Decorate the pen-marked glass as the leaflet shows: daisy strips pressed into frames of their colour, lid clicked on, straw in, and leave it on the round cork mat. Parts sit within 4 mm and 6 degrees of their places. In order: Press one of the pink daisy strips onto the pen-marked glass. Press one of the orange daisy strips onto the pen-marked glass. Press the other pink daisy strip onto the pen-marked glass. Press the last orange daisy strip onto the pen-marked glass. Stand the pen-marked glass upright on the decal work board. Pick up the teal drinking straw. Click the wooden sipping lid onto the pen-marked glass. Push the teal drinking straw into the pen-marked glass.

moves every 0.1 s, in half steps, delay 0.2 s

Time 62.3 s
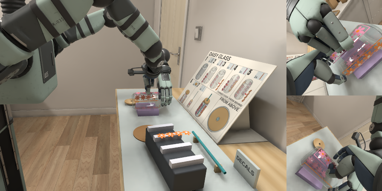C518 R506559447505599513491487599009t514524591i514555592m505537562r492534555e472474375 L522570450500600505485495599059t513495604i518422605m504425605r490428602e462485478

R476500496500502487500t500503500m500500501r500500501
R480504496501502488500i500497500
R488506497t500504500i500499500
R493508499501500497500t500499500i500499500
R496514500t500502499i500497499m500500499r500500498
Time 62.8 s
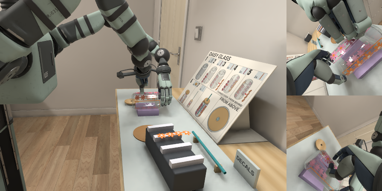C518 R501559447517598514491487599006t514525590i515551592m505536562r492534556e466468377 L522570450500600505485495599059t513495604i518422605m504425605r490428602e462485478

R497512499t500501500i500499500m500501500r500500499 Lt502486500i499513500
R497508499t501500500i500499499m500501500
R500508500499500498500t500502500i500497499m500500499r500500499
R504508500499502494500m500500497r500500497
R513506500500502487500
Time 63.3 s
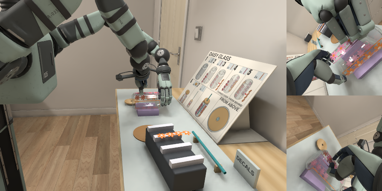C518 R500561447518597515491487599004t514527589i515550591m505537562r492534555e467469378 L522570450500600505485495599059t513496604i518423605m504425605r490428602e463485478

R522504500501502479500t500502501i500499500m500500497
R531504501501504475500m500500497r500500498
R536504501502504471500i500501501r500500498
R536506501503504470500t500498502i500502501m500500498r500501498
R534506502502504471500r500501499
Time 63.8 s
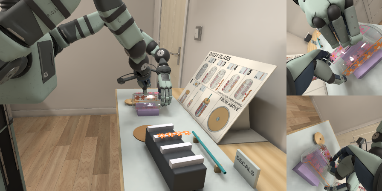C518 R506561448534593515491487599000t515531588i516546589m505537557r492534551e465468380 L522571450500600505485495599059t512496605i517423605m504425605r490428602e463486478

R524506500500504478500i499503502m500500501r500501501
R513506498t500497503m500500502r500500502
Rt500497503m500500503
Rr500499502
Rm500500502
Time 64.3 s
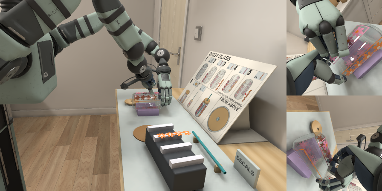C518 R513560448550585515491487599000t515531588i516548590m505537558r492535551e464469383 L522571450500600505485495599059t512496605i517423605m504425605r490428602e463486478

R497502495t500496502i499503501r500500502
R492490488t500491504i499508502m500500502r500500502
R490482474499498503500t499487502i498513501r500500502 L497494499493496499500
R493478457499496507500t499488502i498513501m500500502 L496490500479490497500
R499484438496494511500t499491500r500500501 L496490500469486495500
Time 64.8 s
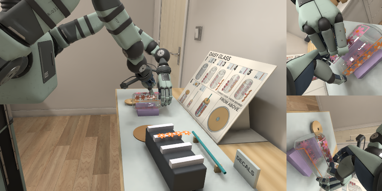C518 R512559447550585515491488599006t514526591i515553591m505537560r492534554e463468383 L523570450500600504485496599060t513496605i518423605m504425605r490428602e463485478

R510492418493494514500t500496499 L497490499464484495500
R516498404492492517500t500498499 L497494499463488493500t505485500
R518500394492490520500 L498496501463494493500
R519502391492490520500e519510427 L498498501463498493500
R518502389492492520500 L496500502464500490500t507485500i498512500
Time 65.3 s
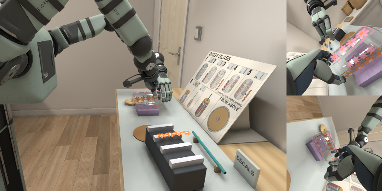C518 R514557427538591513486492599022t514515590i513564592m505537562r492534555e465464369 L522569450506597475475525593059t510496604i519423605m504425605r490428602e460489490

R519502391492492520500 L496500500464500490500
R517502392492490520500 L496500502463500493500
R517504392490490520500 L496502502463502493500t508484500
R518504394490492520500 L498506501465506492500
R518504398492492520500 L499506503469510495500
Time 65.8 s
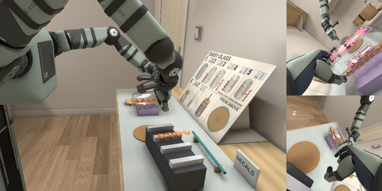C518 R519558397520598508479496598022t514515590i513564592m505537562r492534555e468467352 L522569450512583445479556580060t513496605i518424605m504425605r490428602e459506502

R516506404492492517500 L497506504474510497500
R514506414493492514500 L496506502480510496500t503485499i498512500
R512504423493494514500 L497506499483510497500
R507502446494496510500 L498506501487506500500
R501502475 L496500502491502500500
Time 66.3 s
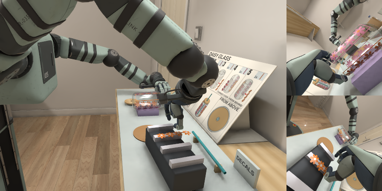C518 R523560371504600502472499596022t514515590i513564592m505537562r492534555e472476339 L523570450509567426490575566060t515496605i517423605m504425605r490428602e457534502

Lt500485499
R496498502500500500500
L496496497
hold
hold
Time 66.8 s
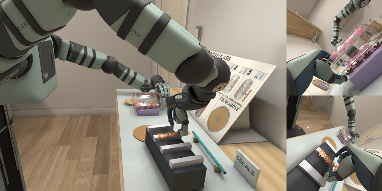C518 R524560366500600500471500596022t514515590i513564592m505537562r492534555e474480336 L522571451508562422491578562059t515496604i516423605m504425605r490428602e456542499

Lt500485499i501512500
R497498504 L496496500
hold
L496496500
Lt500487500i499512500
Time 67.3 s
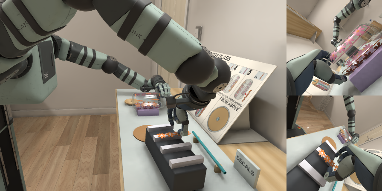C518 R524560366500600500471500596022t514515590i513564592m505537562r492534555e474480336 L523571450508562422491578562059t514496604i518423605m504425605r490428602e456542499

hold
R496500502 Lt500490500i499508500
R497508504 Lt500496500i500503500
R497518508 Lt501500500i501499500
R496522511 L496494502502498499500m500499500r500499500
R496520511500498500500 L495490503504496498500t501500500i500499500m500498500r500498500
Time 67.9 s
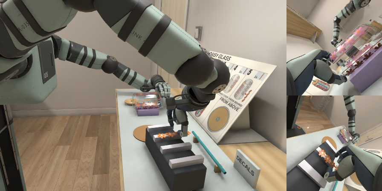C518 R524562367500600500471500596022t514515590i513564592m505537562r492534555e474480336 L523571450508562422491578562060t513496604i518422605m504425605r490428602e456542499

R496512506 L493488499515496499500t500501500i500499500
L495490494528498502500t500502500i500497500m500496500r500496500e515414517
L495492494535500503500t499507500i500494500m500493500r500491500
L494494496537500504500t499508499r500490500
L496494495537498504500t499507499i499498500r500493500
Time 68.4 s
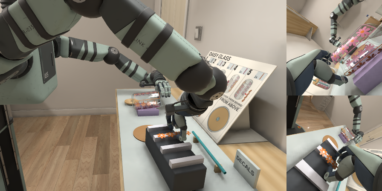C518 R524565369500600500470500595022t514515590i513564592m505537562r492534555e476482338 L523569450509573432489569572066t514500604i518420605m504422605r490425602e458531502

L496496495537498504500t499503500m500499500
L496496495537500504500t500499500
L497496495537500504500t500497501
L497496495537500504500
L497496495537500504500
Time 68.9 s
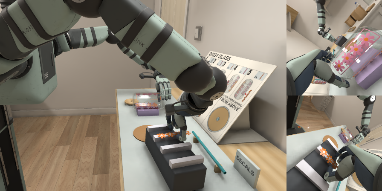C518 R524565369500600500470500595022t514515590i513564592m505537562r492534555e476482338 L522569450506592461486540591078t512506604i517416605m504417605r490417602e461504497

L497496495537500504500
L497496495535498503500
L498498496522498500500
L497498499
hold
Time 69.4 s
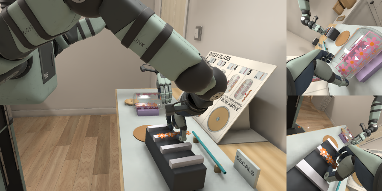C518 R524565369500600500470500595022t514515590i513564592m505537562r492534555e476482338 L522569450503600492484508598075t513504605i517416605m504417605r490417602e462488483

hold
hold
hold
L498500501
hold
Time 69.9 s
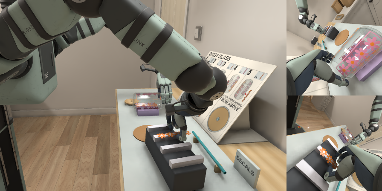C518 R524565369500600500470500595022t514515590i513564592m505537562r492534555e476482338 L522569450503600494484507598075t513504605i517416605m504417605r490417602e462486481

hold
hold
Rt500503500i500496500 L498504505499498503500t500497500i500505500m500504500r500503500
Rt501504500i501495500 L498508510497496504500t500493500i500507500m500505500r500505500
Ri501495500 Lt500495500m500505500r500505500
Rt501504500i501495500 L497500504t500496500m500505500r500505500
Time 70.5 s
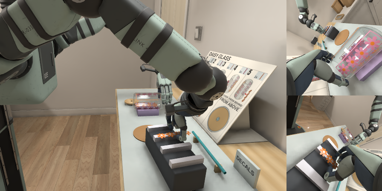C518 R524565369500600500470500595022t514515590i513563592m505537562r492534555e476482338 L523569450503600493483507598074t513504605i517417605m504417605r490417602e462487482

Rt500502500i501495500 Lt500496500i500501501m500505500r500505500
Rt500502500i501495500 L496498502497500499500t500498500i500504501m500501500r500506500
Rt500502500i500495500 L497498504486500498500t500493500i500508501m500501500r500505500
Rt500503500i499500500 L498496505474500497500t500488500i500511500m500501500
Rt500504500 L496496506467500496500t501485500i500511500m500502500
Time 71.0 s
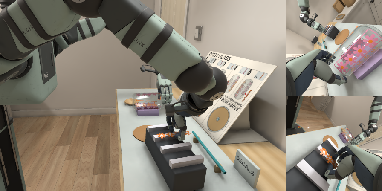C518 R524565368500600500470500595013t514521591i515556592m505537562r492534555e476482338 L523570451502600492482509598063t513498605i517421605m504425605r490425602e462489483

Rt500501500i500499499 L496496506466500494500t501484500i500511500m500503500r500501500
Rt500501499i501495498 L497498504466500494500i500512500m500503500r500502500
Rt500502499i501493498m500500497r500500497 L497500504467502496500
Ri501494498 L495502504465502497500
Rt500503499 L496502506467500496500
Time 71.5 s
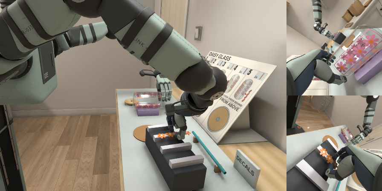C518 R524565369500600500470500595010t514523591i514555592m505537562r492534555e476482338 L523569451506593465483536592059t512496605i518422605m504427605r490429602e462500495

Rm500500497r500500498 L497504504467500496500
Rr500500498 L496506502467500496500
Rm500500497r500500498 L496508502467500496500
L496506502469500495500
Rm500500498r500501498 L495504503480500496500
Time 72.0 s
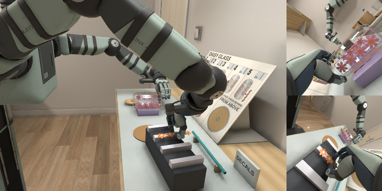C518 R524565369500600500470500595009t514523590i515553592m506537557r492534551e476482338 L523570452509578438485563577059t512496605i518422605m504428605r490430602e459523503

L496500500493500499500
hold
hold
hold
hold
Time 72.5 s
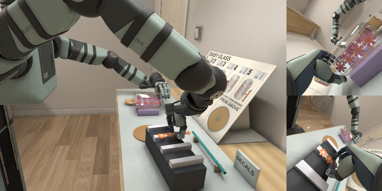C518 R524565369500600500470500595009t514523590i515553592m506537555r492535549e476482338 L523571452510568427487573567058t513496605i518421605m504428605r490430602e457536502

hold
L496498495
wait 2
Lt502486499i499514500
hold
R497496499 Lt501493500i500507501
R497490499 Lt500500501i501500500
R498482501 L497496495499502503500t500501500i500499500m500499500r500499500
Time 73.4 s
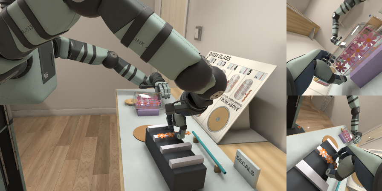C518 R524565369500600500470500595009t514523590i515553592m506537555r492535549e476482338 L523571452510568427487573567058t513496605i517422605m504428605r490430602e457536502

R498476501 L499494494499508507500i500499500
R496474506 L502492499503510507500m500498500r500498500
R493472519500502500500 L506486508511506504500t500501500i500499500m500498500r500498500
R490472540500504500500 L509472520518504500500t500505500i500496500m500494500r500494500
R484478561498506501500 L511458528521504499500t500509500i500494500m500488500r500489500e512468492
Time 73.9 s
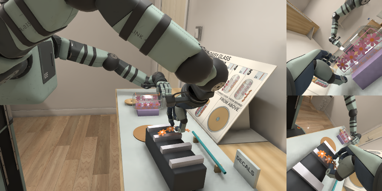C518 R524560370500600500470500596009t514523591i515553592m506537555r492535549e474480338 L524570452503569428487572569062t513497605i518419605m504427605r490429602e458539500

R482486579498506501500 L507452530521504499500t500511499i500494500m500486500r500487500
R480492594498506501500 L501448526520504500500i500495499m500489500r500487500
R478496599498508501500 L496452520520502500500m500494500r500491500
R477498602498508501500 L495460509521504499500
R477498602500508500500 L496472502517502499500
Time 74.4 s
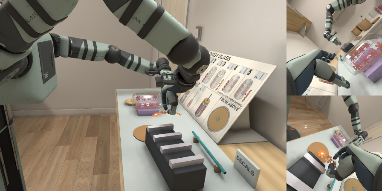C518 R520556389499600498476501597009t514523591i515553592m506537555r492535549e473474346 L526560459501581442490558581081t513509604i518412605m504412605r490413602e460529500

R479498601500508500500 L496486497t500501500
R479498601499508503500
R479498601499508503500
R479496601500508500500
R479496601500508500500
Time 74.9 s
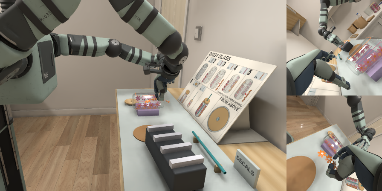C518 R515555417497600497483503599009t514523591i515553592m506537555r492535549e472472361 L526555460501586450491550586081t513510603i518414605m504411605r490410602e461521500

R479498596498508501500
R480500589498506501500
R482504575500506500500
R486508560
R488512539500504500500
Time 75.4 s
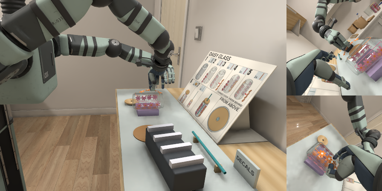C518 R510555443496600496490504599009t514523591i515553592m506537555r492535549e471474377 L526555461501586450491550586081t513510603i518414605m504411605r490410602e461521500

R492518520
R496516506
hold
Rt501503498i501496499m500501499r500501499
hold
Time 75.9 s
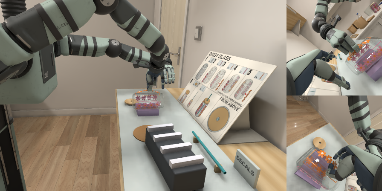C518 R509559451496600496492504600009t514523591i515553592m506537555r492535549e471478383 L526555461501586450491550586081t513510603i518414605m504411605r490410602e461521500

R496498497
hold
hold
R497498495
hold
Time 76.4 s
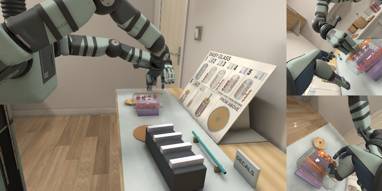C518 R508559451496600496492504600009t515524590i515554592m506538554r492536548e471478383 L526555461501586450491550586081t513510603i518414605m504411605r490410602e461521500

R497498495
hold
hold
R496496491507498497500
R494492483515496495500e509494467
R493494477522496494500
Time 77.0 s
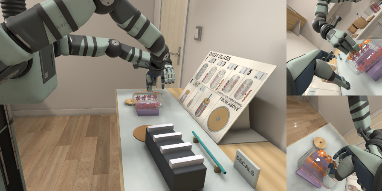C518 R508559450496600496492504600009t515524590i515554592m506538554r492536548e471478383 L526555461501586450491550586081t513510603i518414605m504411605r490410602e461521500

R492498475522494494500
R494500483
hold
hold
hold
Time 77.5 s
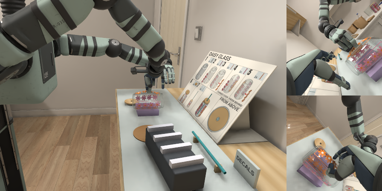C518 R507559446501599510488490599009t515524590i515554592m506538554r492536548e473476375 L526555460501586450491550586081t513510603i518414605m504411605r490410602e461521500

hold
R498500496 L487522482496496495500t500495501i500502500m500503500r500504500
R499502498 L476544467489492492500t500492501i500505500m500507500r500507500e500494500
R499504498502500499500 L473552466485492492500t500489501i500508500m500510500r500510500e500490504
R497504499 L479550470482492495500t500490501i500506499m500511500r500510500e495512504
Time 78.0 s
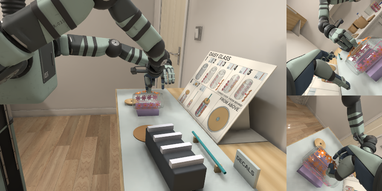C518 R507559446501600510488490599009t515524590i515554592m506538554r492536548e473476375 L526557460503586449491551585081t513510603i518415606m504411605r490411602e461521500

R496504497 L486548471482494500500m500510500r500510500e494538505
R497504499 L492532477480496500500t500496499i500499499m500505500r500504500e489550510
L494518487485498501500t500501499i500499500m499500500r500504500
Lt500503501i500503501m500499500r500503500
L496500495t500496502i500508501m500502500
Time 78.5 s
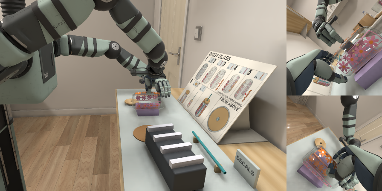C518 R507560447501599511488490599009t515524590i515554592m506538554r492536548e473477375 L522569452509576436488565575061t513497605i518422605m504425605r490425602e460525502

Lt500490502i500511501m500504500
Lt500490501
R498496496 Li500509500r500501500
R499494494504500500500 Li500510500
R499492494507502501500
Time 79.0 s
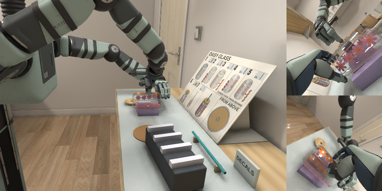C518 R507560447501599511488490599009t515524590i515554592m506538554r492536548e473477375 L522570451509574434487567573060t512497606i517422606m503428605r490427602e459527502

R499496494505502502500 Lt501492500m500501500r500501500
R498500496
R497506499 Lr500501500
R497506499 Lt500491500i500511500m500501499r500501500
hold
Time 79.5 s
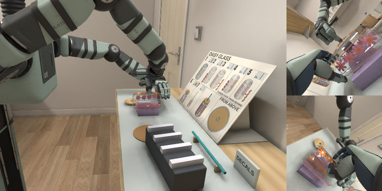C518 R508560446500599514489486598009t515524590i515554592m506538554r492536548e474477373 L522570451509574434487567573059t513497606i517422605m503429605r490429602e459527502

hold
hold
R496502497502496499500 Lt500490500m500501500r500502500
R496506497502494499500
R497508499
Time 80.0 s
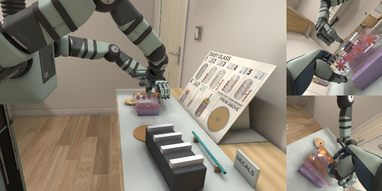C518 R508561446500599514489486598009t515524590i515554592m506538554r492536548e474477373 L522570451509574434487567573058t513497606i517423605m503430604r490429602e459527502

R497508499
R497508499
Lt500488500i500511500m500501500r500501500
hold
hold
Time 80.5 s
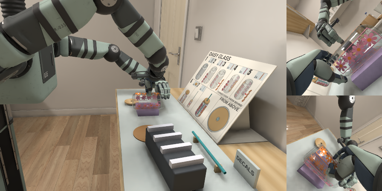C518 R507561446500599515486485598009t515524590i515554592m506538554r492536548e475479374 L522570451509574434487567573058t513497606i517423605m503431604r490431602e459527502

Rt499501500i500496498m500500501r500499501
R496506497t499498500i500501499m500499504r500498503
R496504497t499494502i499506500m500500505r500499504
Rt499493501i499508500m500500505r500499505
Rt498491502i498509501m500500505r500500505
R497500499t499495501i499509501r500499504
Ri499508501
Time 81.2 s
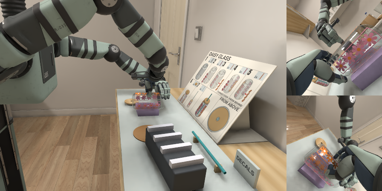C518 R507562446500599515486486598015t514519590i514557590m506537559r492534553e475479374 L522570451509574434487567573057t513497605i517423605m503431605r490432602e459527502

Ri500501500
Ri500498500
Rt500500499
R499496498t500502499i500499500
R499488498503502501500t500506500i500496500
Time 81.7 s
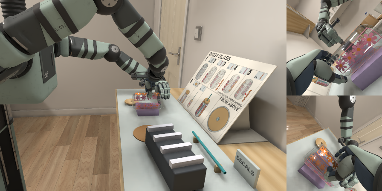C518 R507562446500599515486485598021t514516591i514563591m506537562r492534556e475479374 L522570451509574434487567573057t513497605i517423605m503431605r490432602e459527502

R499482498504504500500t501509500i501493500
R489482496505504496500t501510500i501490500
R480488496504502489500t500502500i500499500
R476494496502502486500t500499499i501498499m500500499r500500498 Lt499488500
R475498494501502484500t499495500i500498500m500499500r500501500
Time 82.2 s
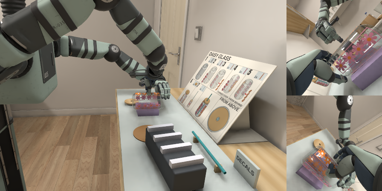C518 R506559446502598517488483598008t514525591i514555592m506537562r492534556e474477372 L522570451509574434487567573057t513497605i518423605m503431605r490432602e459527502

R475502494502502486500t501500500i500495500
R478504495503502488500t500503500m500500501r500500501
R485504496502502490500
R490506498t500504500i500499500
R495510498t500499500
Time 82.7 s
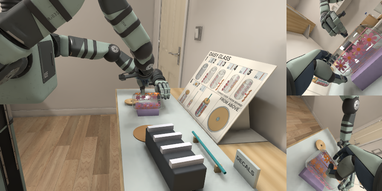C518 R501560446515597519487483598007t514524590i515552592m506536562r492534556e469470373 L522570451509574434487567573057t513497605i518423605m503431605r490432602e459527502

R496514500t500501499i500497499m500500498r500500498
R498510501t500501500i500499500m499500500r500500499
Rt500499501
R504506498499500498500t500502500i500497499m500500499r500500499
R511506499500500496500m500500497r500500497
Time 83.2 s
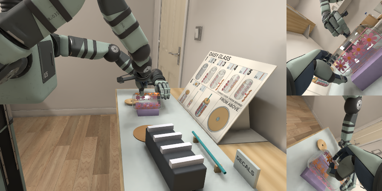C518 R501561446517597519487482598004t514526589i515550591m505537562r492534554e469471374 L522570451509574434487567573057t513497605i517423605m503431605r490432602e459527502

R523506502500502491500t500502500
R533504504501502488500t500501501m500500497
R539504503502502486500t500501501m500500497r500500498
R544504504502504486500r500500498
R544504504502504486500t500499502i500501501m500500498
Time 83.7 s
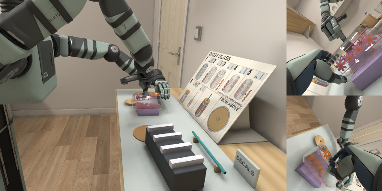C518 R506561447523595520487483598000t515530588i516547589m505537558r492534552e470472375 L522570451509574434487567573057t512497605i517423605m503431605r490432602e459528502

R538504502500502487500i500502501r500501499
R524504500500502491500t499497502m500501500r500501500
Ri499503502m500500502r500501501
R501506497r500500502
Rm500500503r500499503
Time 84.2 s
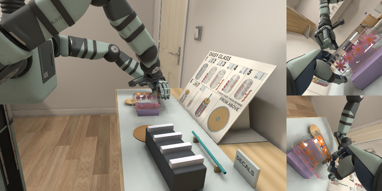C518 R515561448533592520488483598000t515531588i516548590m505537556r492535550e471474377 L522570451509574434487567573057t512497605i517423605m503431605r490432602e459527502

R498504496 Lt500491500i501509500
R494494492m500500502 Lt500497500i500503500
R491482486500504500500t500497502r500500501 Lt500501500i500499500
R492476479501510502500i500502501m500500502r500500503 Lm500499500r500499500
R495480471503516505500t500499501 L494494501t499501500i500499500m500498500r500498500
R501488460502524508500i500501500m500500502r500500502 L493480512i500499500e492488517
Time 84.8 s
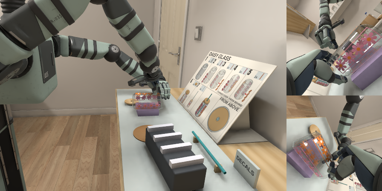C518 R515560447534592520489483598002t514529589i515550591m505537560r492534553e470472376 L522571451509574434487567573059t513498605i517422605m503431605r490432602e459527502

R508496452502530508500 L491462524504500503500t500503500i500497500m500496500r500496500
R512502450502532508500 L491456522508502507500t500507499i500493500m500491500r500491500
R516506450502536510500 L491462513514506511500t500509499i500492500m500484501r500487500
R519508451502536510500 L491468500518508516500t500508499m500484501r500486500
R519510451502536510500 L491474491523508520500i500496499
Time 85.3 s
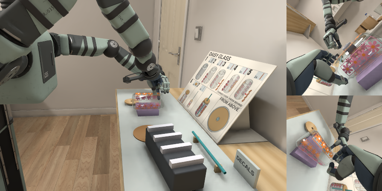C518 R516557436531594514512481597003t514528590i515551591m505536562r492534556e467467370 L521564456507576436486565575067t512502605i517418605m503427605r490427603e457521506

R520510453502536510500 L491478486526508521500r500492499
R523512456502536510500 L490480483526508521500t500502500
R524512458502536510500 L489484481526508523500
R524514458501536511500 L491486482526510523500
R527514459500536509500 L491490482526510523500
